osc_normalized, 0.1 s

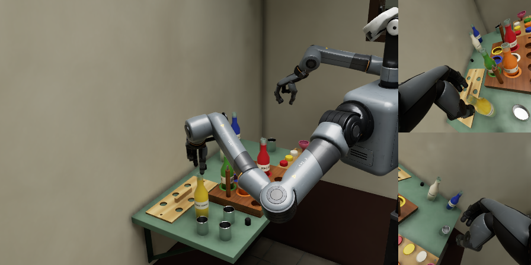R 613 -176 266, 0 0 -100, 96 29 0, 32, tips 17 23 123, 26 71 124, 6 71 124, -13 40 66. L 484 421 216, -1 0 -100, -88 48 1, 44, tips 17 -17 123, 26 -77 124, 6 -77 124, -13 -40 67. Base. Camera -596 1237 960, 73 -55 -41, -62 -78 -5

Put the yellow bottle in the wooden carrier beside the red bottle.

[0.000, 0.000, 0.000, 0.000, 0.000, 0.000, 0.34, 0.000, 0.000, 0.000, 0.000, 0.000, 0.000, 0.000, 0.000, 0.000, 0.000, 0.000, 0.000, 0.001, 0.000, -0.019, 0.000, 0.000, 0.000, 0.10, 0.000, -0.014, 0.000, 0.001, 0.013, 0.000, 0.000, 0.013, 0.000, 0.000, 0.000, 0.000, 0.000, 0.000, 0.000]
